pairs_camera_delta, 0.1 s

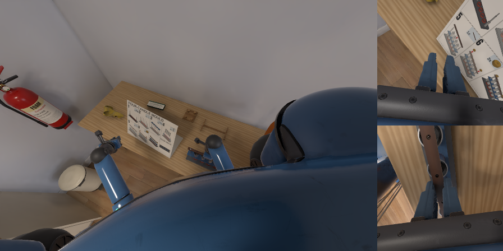R 120 192 788, 1 50 87, 40 -79 45, 15. L -449 85 786, -21 -24 95, 96 -26 15, 16. Base. Camera 1739, 0 -49 -87

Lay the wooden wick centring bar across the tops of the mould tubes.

R: position x=+0 y=+2 z=+4 grip=-15 | L: position x=+0 y=+0 z=+0 | base forward=+0 left=+0 turn_left=+0.0
